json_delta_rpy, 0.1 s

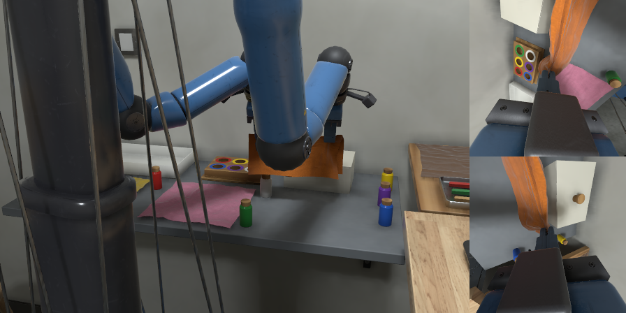R 566 -194 992, 41 13 -90, 87 26 43, 3. L 514 -22 993, 41 13 -90, -87 -26 -43, 2. Base. Camera -626 -536 1360, 84 44 -33, 46 -89 -1

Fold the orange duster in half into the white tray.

{"right": {"position": {"x": 0.3, "y": 0.3, "z": -0.1}}, "left": {"grip": 0.01}, "base": {"forward": 8.2, "left": 18.8, "turn_left": 3.1}}
